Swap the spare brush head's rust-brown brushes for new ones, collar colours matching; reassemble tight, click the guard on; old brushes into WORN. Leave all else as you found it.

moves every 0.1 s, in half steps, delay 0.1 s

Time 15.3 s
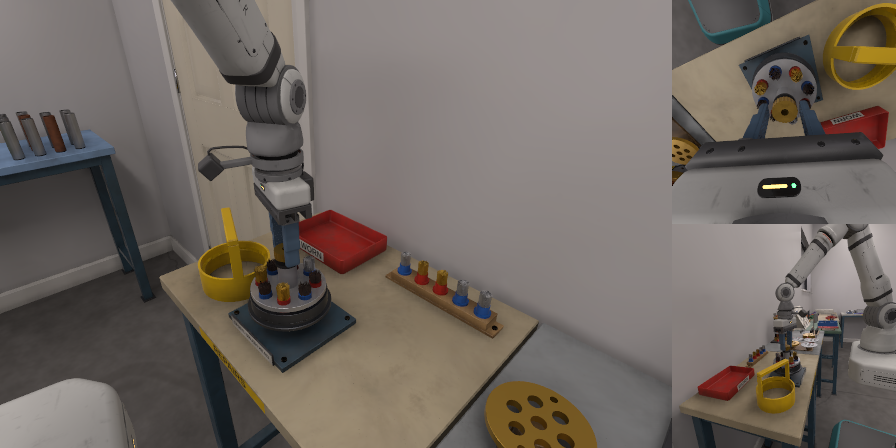C528 R479577372500600500464500593044e454454309

R500500500500616500500
R499500498501616502500
R500500500501616502500
R500500500500618500500
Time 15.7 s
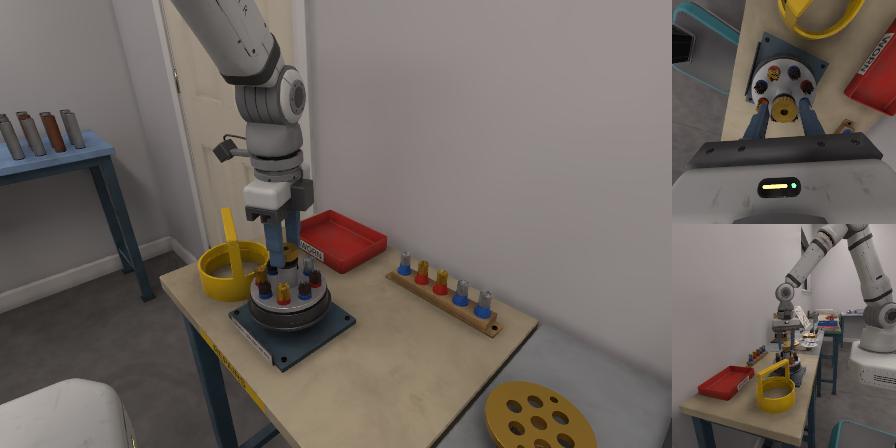C528 R479577372500600500543500590044e454454309

R500500500500618500500
R500500500500618500500
R500500500501616502500
R500500500501616502500
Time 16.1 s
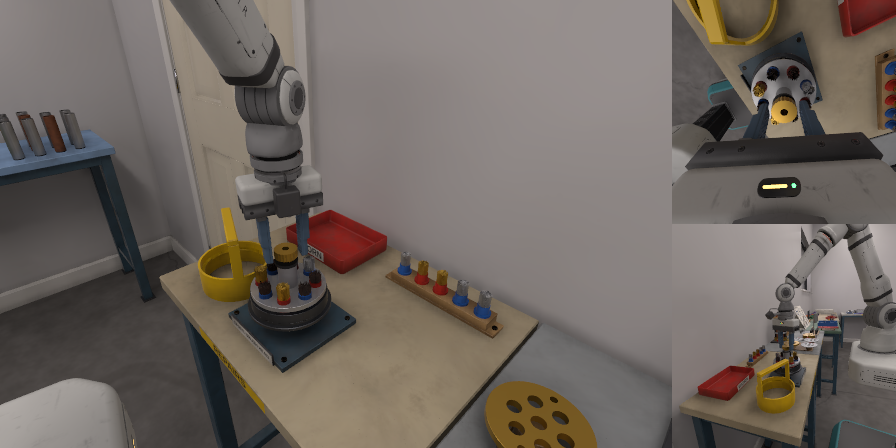C528 R479577372500600500595500530044e454454309

R500500500500618500500
R500500500500618500500
R500500500500618500500
R500500500501616502500
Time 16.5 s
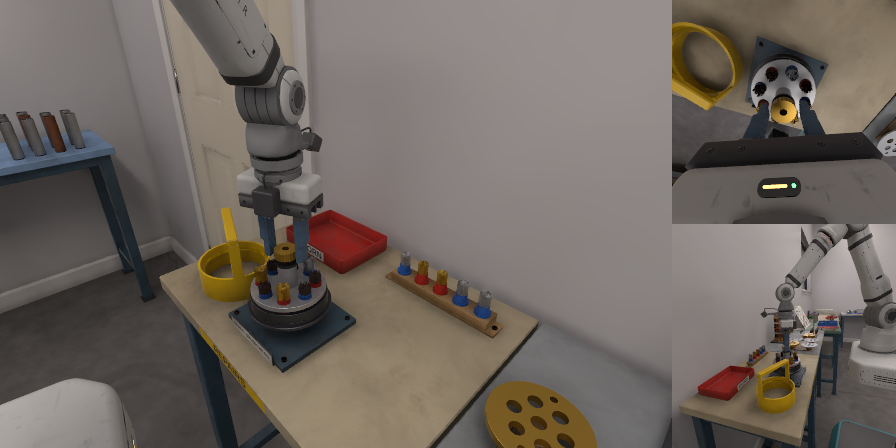C528 R479577372501600500587499451044e454454309

R500500500501616502500
R500500500501618502500
R500500500500618500500
R500500500500618500500
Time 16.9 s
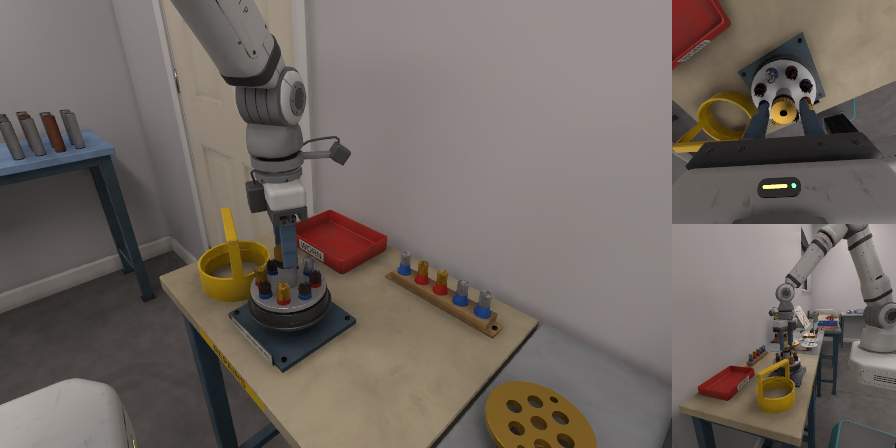C528 R479578372500600500524500403044e454454309

R499500498500616500500
R499500498501616502500
R500500500501616502500
R500500500500618500500
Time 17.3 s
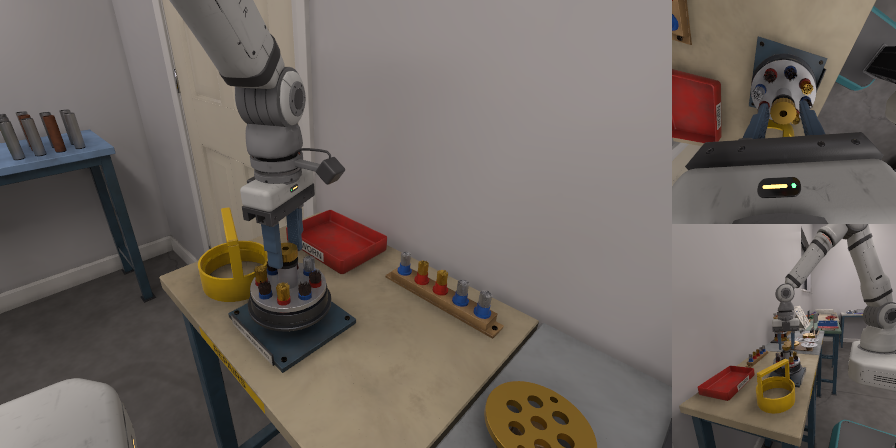C528 R479578371500600500455500411044e454454309

R500500500500618500500
R500500500500618500500
R500498500501608502487
R500500500500562500500
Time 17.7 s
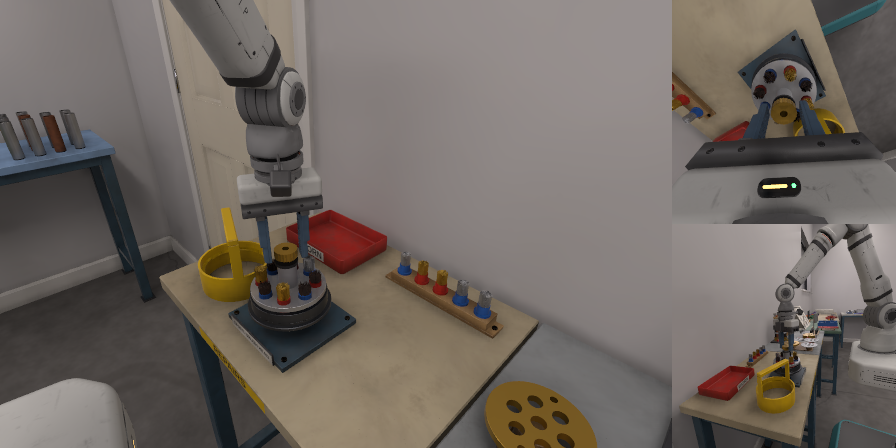C528 R479578371500600500402500482044e454454309

R500500500500506500500
R500500500500448500500
R500500500500408500500
R500498500500386500495
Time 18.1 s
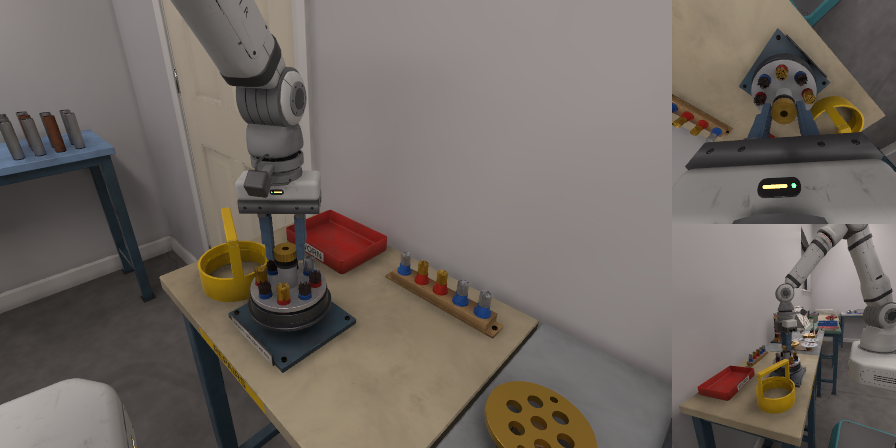C528 R479578372500600500400500496035e454454309

R500498500500382500500
R500498500502382499500
R500498500502382499500
R499498498499382498500
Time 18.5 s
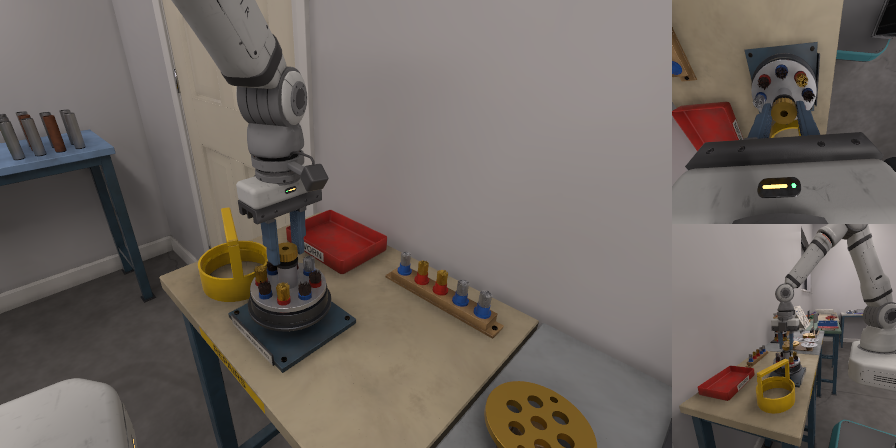C528 R479578372500600500434500425035e454454309

R499498498499384498500
R499498498499384498500
R499498498500382500500
R499498498500382500500
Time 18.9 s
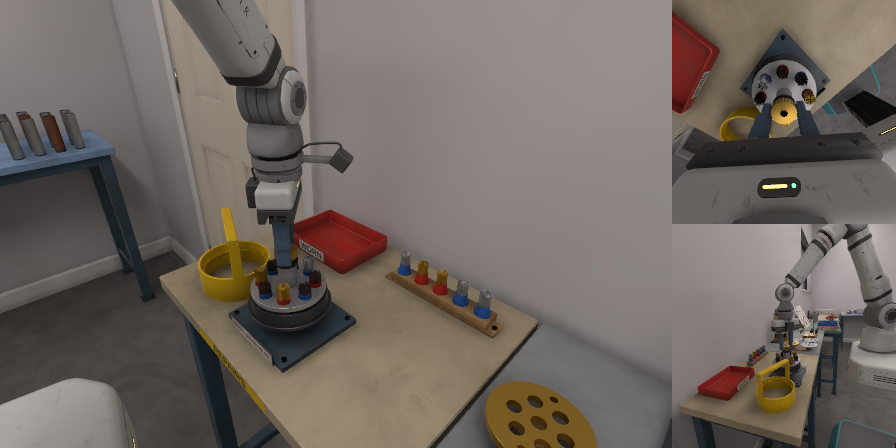C528 R479577372500600500509500400035e454454309

R499498498500382500500
R499498498500382500500
R499498498500382500500
R500498497499384498500
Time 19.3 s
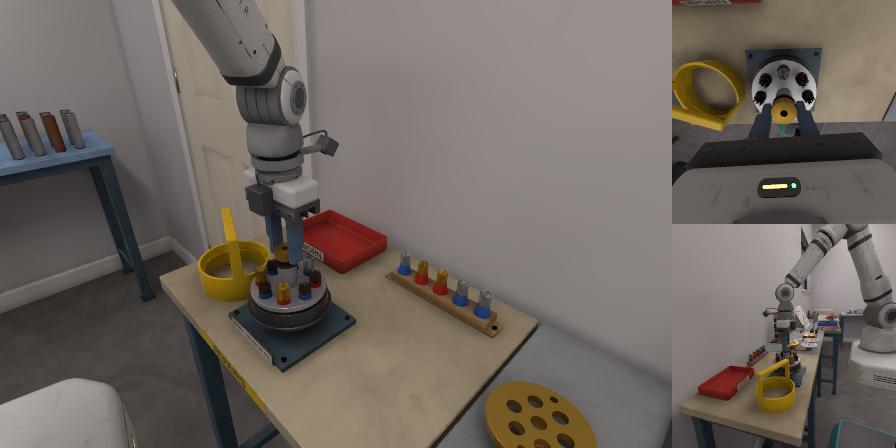C528 R479577372500600500572500431035e454454309

R500498497499384498500
R500498497499382498500
R500498497499382498500
R500498497499382498500
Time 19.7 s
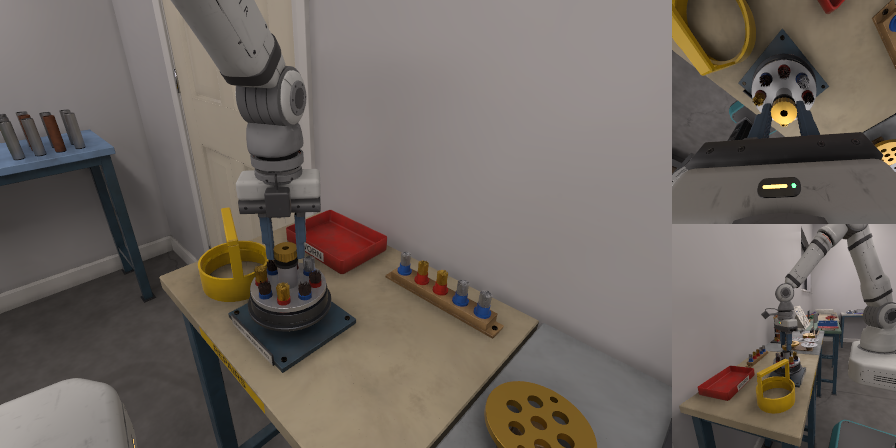C528 R479577372500600500599500515035e454454309

R500498497499384498500
R500498497499384498500
R500498497500382497500
R500498497500382497500
